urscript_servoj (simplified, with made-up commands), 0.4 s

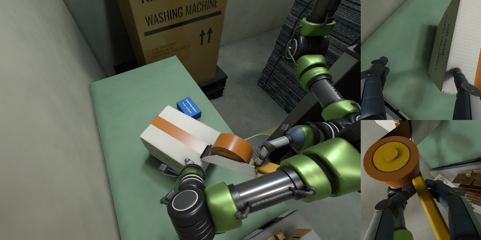R joints -66 3 93 -94 -83 -64, 469 128 1117, 87 9 -48, -44 56 -70, 17, tips 0 -17 145, 12 15 146, -12 20 147. L joints -5 42 38 44 -98 38, 690 53 1004, 23 -31 -92, -75 -66 3, 126, tips 0 75 145, 12 -74 147, -12 -73 147. Torso joints 808. Base. Camera 700 182 1553, -16 -53 -84, -93 36 -5
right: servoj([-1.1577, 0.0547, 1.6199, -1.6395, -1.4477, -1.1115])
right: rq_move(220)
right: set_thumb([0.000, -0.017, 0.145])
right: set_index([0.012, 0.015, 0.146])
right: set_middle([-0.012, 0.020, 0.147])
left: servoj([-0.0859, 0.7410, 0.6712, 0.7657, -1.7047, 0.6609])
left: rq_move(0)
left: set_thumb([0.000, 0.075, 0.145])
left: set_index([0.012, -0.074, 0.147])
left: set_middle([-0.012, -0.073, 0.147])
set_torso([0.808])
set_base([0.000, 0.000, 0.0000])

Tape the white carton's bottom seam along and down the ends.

right: servoj([-1.1902, 0.0788, 1.4555, -1.9007, -1.4640, -1.0841])
right: rq_move(251)
right: set_thumb([0.000, 0.007, 0.135])
right: set_index([0.012, 0.000, 0.140])
right: set_middle([-0.012, -0.010, 0.130])
left: servoj([-0.0951, 0.7237, 0.6902, 0.7364, -1.6826, 0.6590])
left: rq_move(20)
left: set_thumb([0.000, 0.065, 0.149])
set_base([0.000, 0.000, 0.0002])
